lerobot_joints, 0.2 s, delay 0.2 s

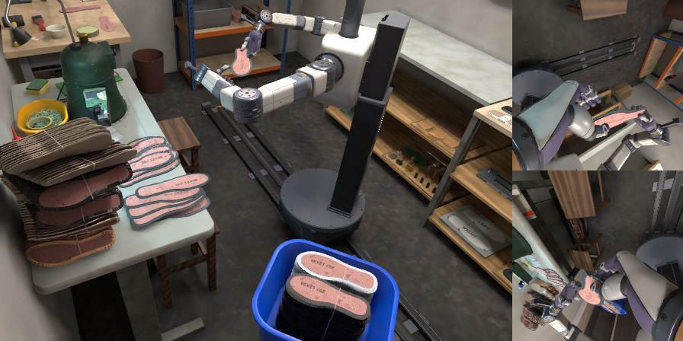R joints 70 48 -67 98 -62 61 -59, 545 -55 913, -8 100 2, 11 2 -99, 0, tips 15 39 124, 21 54 125, 5 53 125, -13 50 121, -28 51 110. L joints 85 68 -92 102 -38 55 -85, 506 161 901, -7 -99 8, -15 9 98, 47, tips 15 -16 124, 21 -77 126, 4 -78 125, -12 -78 122, -28 -81 109. Torso joints 536. Base. Camera -268 1544 1706, 30 -70 -65, -89 -44 6
{"right_j1.pos": 70.3, "right_j2.pos": 48.1, "right_j3.pos": -66.8, "right_j4.pos": 97.6, "right_j5.pos": -62.4, "right_j6.pos": 61.4, "right_j7.pos": -58.8, "right_grip.pos": 0, "right_thumb_x.pos": 15.2, "right_thumb_y.pos": 39.3, "right_thumb_z.pos": 124.3, "right_index_x.pos": 20.8, "right_index_y.pos": 54.3, "right_index_z.pos": 125.4, "right_middle_x.pos": 4.6, "right_middle_y.pos": 53.0, "right_middle_z.pos": 125.0, "right_ring_x.pos": -12.9, "right_ring_y.pos": 49.9, "right_ring_z.pos": 121.4, "right_little_x.pos": -28.0, "right_little_y.pos": 51.3, "right_little_z.pos": 109.5, "left_j1.pos": 84.8, "left_j2.pos": 67.5, "left_j3.pos": -92.2, "left_j4.pos": 102.4, "left_j5.pos": -38.1, "left_j6.pos": 55.2, "left_j7.pos": -84.9, "left_grip.pos": 49, "left_thumb_x.pos": 15.2, "left_thumb_y.pos": -15.8, "left_thumb_z.pos": 124.3, "left_index_x.pos": 21.3, "left_index_y.pos": -77.3, "left_index_z.pos": 125.6, "left_middle_x.pos": 3.7, "left_middle_y.pos": -77.6, "left_middle_z.pos": 125.1, "left_ring_x.pos": -12.3, "left_ring_y.pos": -78.2, "left_ring_z.pos": 121.6, "left_little_x.pos": -27.9, "left_little_y.pos": -80.6, "left_little_z.pos": 109.5, "t1.pos": 536.1, "forward.pos": 0.0, "left.pos": 0.0, "turn_left.pos": 0.0}

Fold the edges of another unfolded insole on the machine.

{"right_j1.pos": 70.0, "right_j2.pos": 44.0, "right_j3.pos": -65.2, "right_j4.pos": 92.3, "right_j5.pos": -56.3, "right_j6.pos": 73.7, "right_j7.pos": -73.0, "right_grip.pos": 0, "right_thumb_x.pos": 15.3, "right_thumb_y.pos": 53.8, "right_thumb_z.pos": 119.1, "right_index_x.pos": 20.0, "right_index_y.pos": 46.7, "right_index_z.pos": 122.4, "right_middle_x.pos": 3.9, "right_middle_y.pos": 51.0, "right_middle_z.pos": 123.5, "right_ring_x.pos": -12.5, "right_ring_y.pos": 47.8, "right_ring_z.pos": 120.5, "right_little_x.pos": -27.9, "right_little_y.pos": 51.2, "right_little_z.pos": 109.5, "left_j1.pos": 85.5, "left_j2.pos": 59.5, "left_j3.pos": -92.1, "left_j4.pos": 99.5, "left_j5.pos": -36.9, "left_j6.pos": 66.1, "left_j7.pos": -95.5, "left_grip.pos": 49, "left_thumb_x.pos": 15.2, "left_thumb_y.pos": -15.9, "left_thumb_z.pos": 124.3, "left_index_x.pos": 21.3, "left_index_y.pos": -77.4, "left_index_z.pos": 125.6, "left_middle_x.pos": 3.7, "left_middle_y.pos": -77.4, "left_middle_z.pos": 125.3, "left_ring_x.pos": -12.3, "left_ring_y.pos": -78.3, "left_ring_z.pos": 121.6, "left_little_x.pos": -27.9, "left_little_y.pos": -80.7, "left_little_z.pos": 109.5, "t1.pos": 537.2, "forward.pos": 0.1, "left.pos": -0.1, "turn_left.pos": 0.0}
